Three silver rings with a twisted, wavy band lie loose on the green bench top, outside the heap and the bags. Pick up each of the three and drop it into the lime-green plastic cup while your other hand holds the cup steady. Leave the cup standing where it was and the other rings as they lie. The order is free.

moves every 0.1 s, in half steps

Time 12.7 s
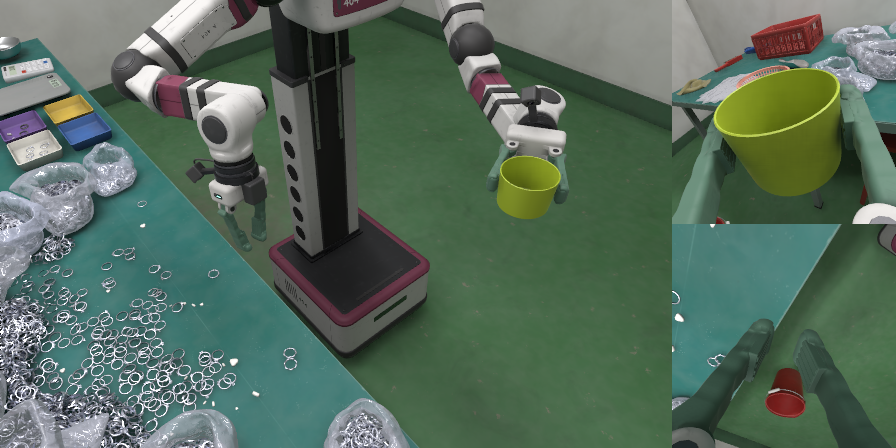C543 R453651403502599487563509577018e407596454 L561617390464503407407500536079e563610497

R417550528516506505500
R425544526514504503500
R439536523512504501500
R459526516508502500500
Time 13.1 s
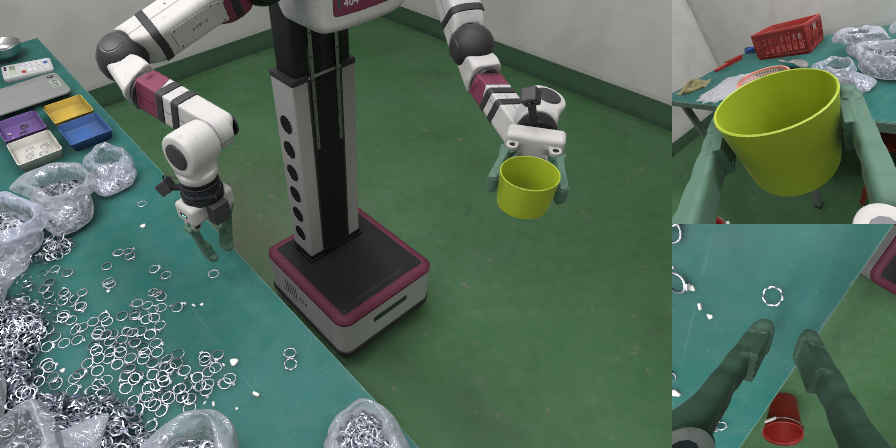C543 R437662409500600498566502575018e402590459 L561617390464503407407500536079e563610497

R476514509
R490504504502500500500
hold
hold
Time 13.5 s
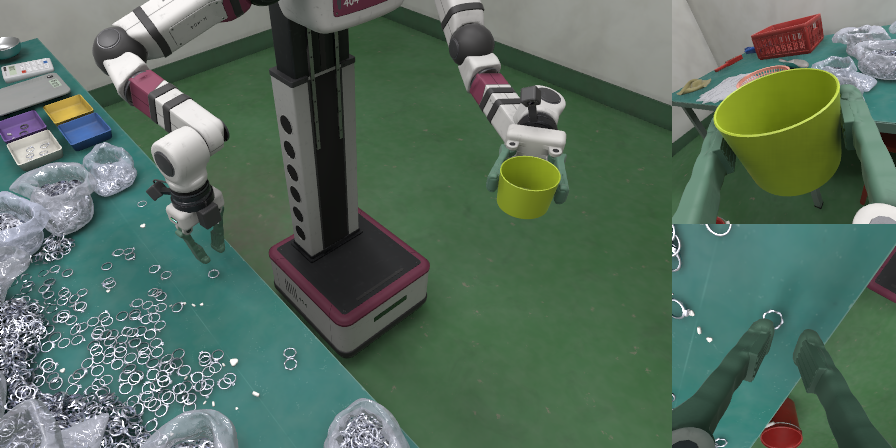C543 R433663410500600500566500575018e401589460 L561617390464503407407500536079e563610497

hold
R504518498
R506534496
R506540496
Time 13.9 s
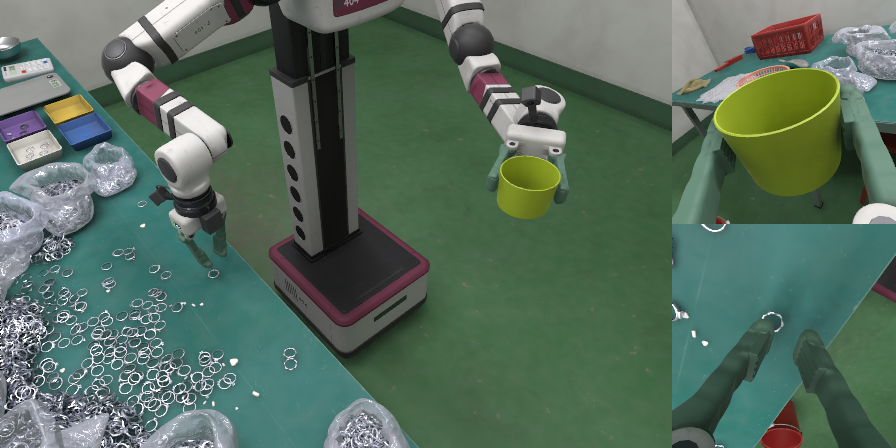C543 R434667409500600500566500575018e403595461 L561617390464503407407500536079e563610498

R504538498
R502532500
R500524500
R498512498
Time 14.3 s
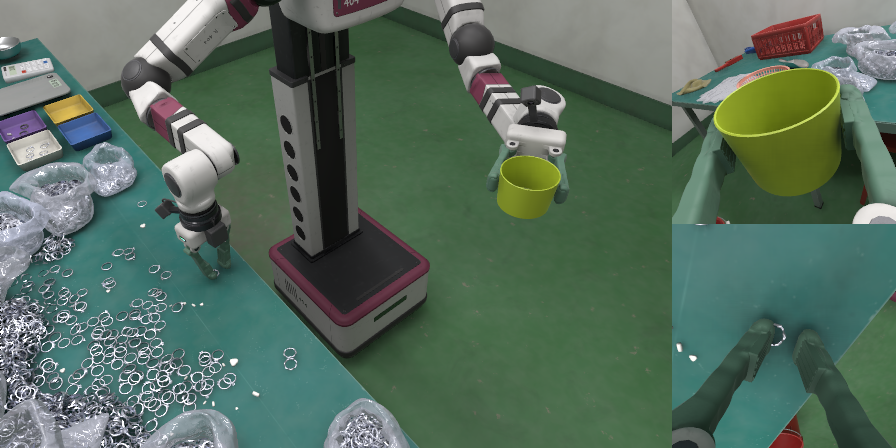C543 R434673409500600500566500575018e407604463 L561617390464503407407500536079e563610497

R496512496500500500500
R492512490
R489512486
R485510485 L496502494
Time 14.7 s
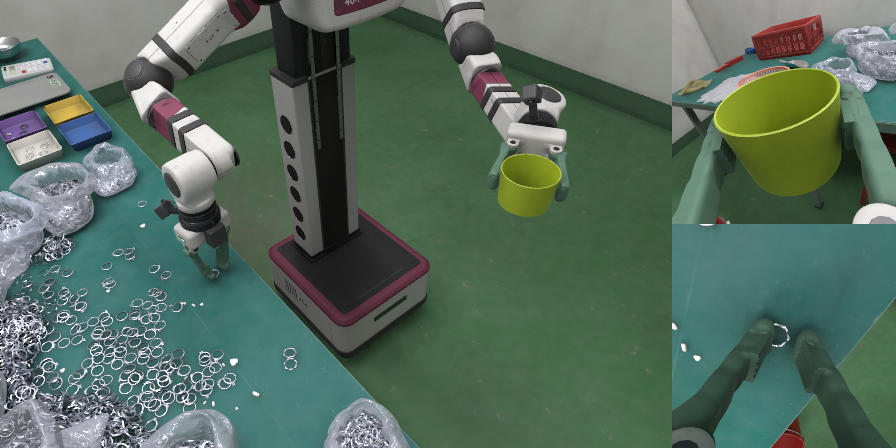C543 R434673408499600499565501576017e408605462 L562616391464503407407500536079e563610498

R485510485502500500483
R492506490
R496504494
hold
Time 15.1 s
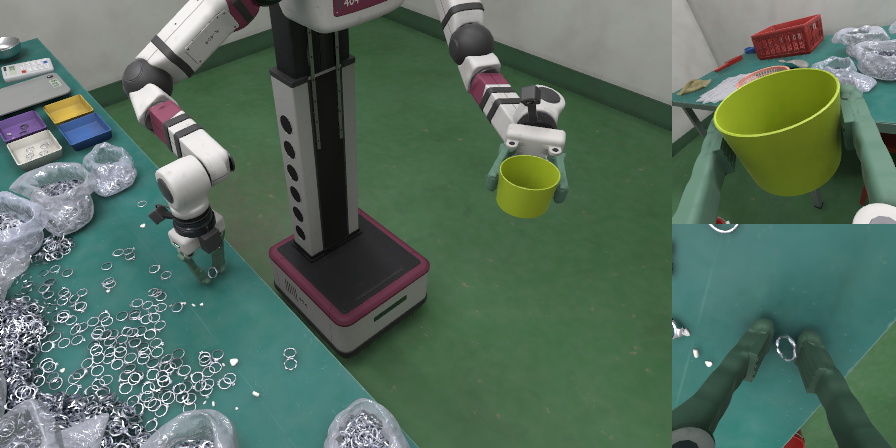C543 R432674406500600500565500576019e408604461 L561617390464503407407500536079e563610498

hold
hold
hold
hold
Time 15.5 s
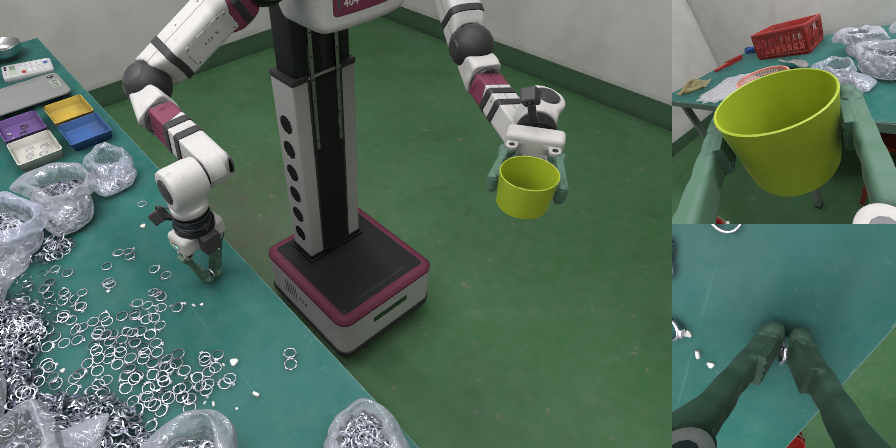C543 R432674406500600500565500576003e408604461 L561617390464503407407500536079e563610498

hold
hold
hold
hold
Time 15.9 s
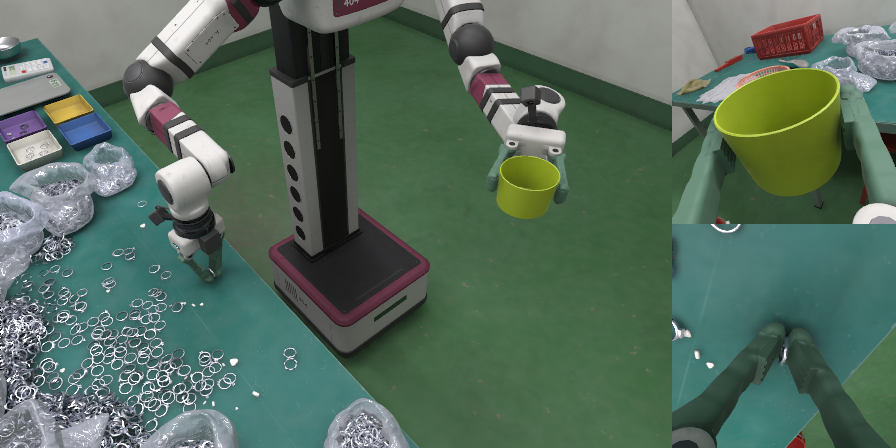C543 R432674406500600500565500576002e408605461 L561617390464503407407500536079e563610498

R502480500496500500500
R508456498494500500500
R530440495492500498500
R556432489488500497500
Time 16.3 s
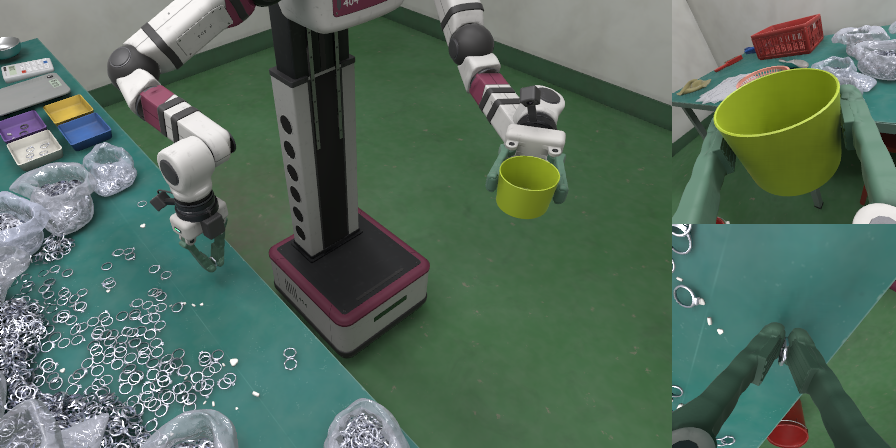C543 R436664405500600494565505575002e405597460 L561617390464503407407501536079e563610498

R577434486486500495500
R589442484484500493500
R593446482482498491500
R593448482481498487500
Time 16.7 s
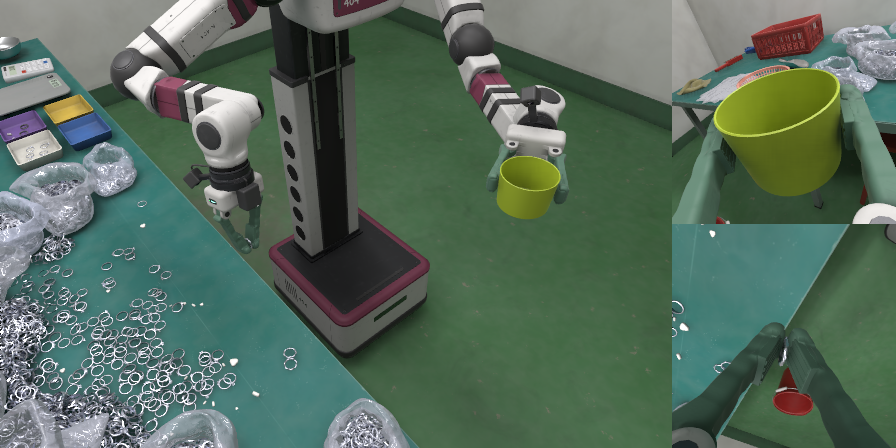C543 R456651401506598481565511575002e407597456 L561617390464503407407500536079e563610498

R593448482481498487500
R595446481481498487500
R595446481481498485500
R595446483481498483500
